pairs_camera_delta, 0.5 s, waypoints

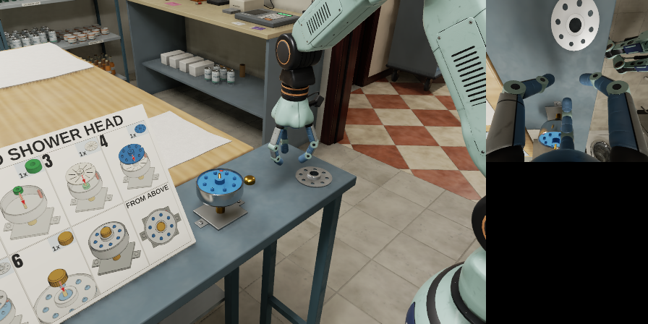R 109 -17 967, -2 85 53, 21 52 -83, 46, tips 0 -31 147, 27 15 146, -27 15 147. Base. Camera 590, 1 -85 -53

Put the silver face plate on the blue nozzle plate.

position x=+76 y=+16 z=+66 rotation rx=+0.1 ry=+8.0 rz=+4.8 grip=+1 thumb thumb_x=+0 thumb_y=-1 thumb_z=+0 index index_x=+0 index_y=+0 index_z=+0 middle middle_x=+0 middle_y=+0 middle_z=+0 | base forward=+0 left=+0 turn_left=+0.0
